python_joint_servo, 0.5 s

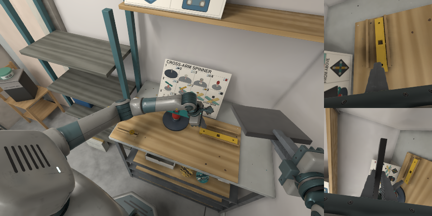R joints 34 57 30 131 -100 96 106, 522 -445 404, 88 29 -37, -35 -12 -93, 16. L joints 69 -4 -65 75 -125 81 -10, 685 -219 76, 27 -39 -88, -96 -22 -19, 0. Torso joints 696. Camera 119 -234 851, 56 29 -77, 48 -88 2
right.servo_j([0.601, 0.991, 0.520, 2.290, -1.747, 1.674, 1.849])
right.gripper.move(0.016)
left.servo_j([1.212, -0.069, -1.133, 1.312, -2.179, 1.405, -0.180])
left.gripper.move(0.000)
torso.move(0.696)

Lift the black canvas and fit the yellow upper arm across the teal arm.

right.servo_j([0.600, 0.988, 0.522, 2.291, -1.749, 1.672, 1.848])
right.gripper.move(0.000)
left.servo_j([1.156, -0.038, -1.230, 1.509, -2.516, 1.318, 0.040])
